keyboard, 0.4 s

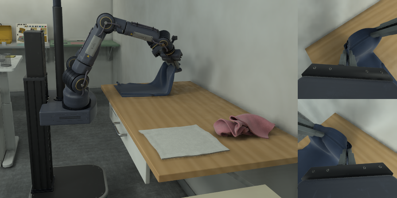R 171 314 1767, 40 75 53, 86 -10 -51, 5. L 134 315 1883, 63 75 -21, -41 9 -91, 6. Base. Camera 1354, 1 28 96, 100 -3 0

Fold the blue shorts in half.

R> a2 r2 s1 x1 L> a2 r2 s1 x1 B -84 -7 0.0
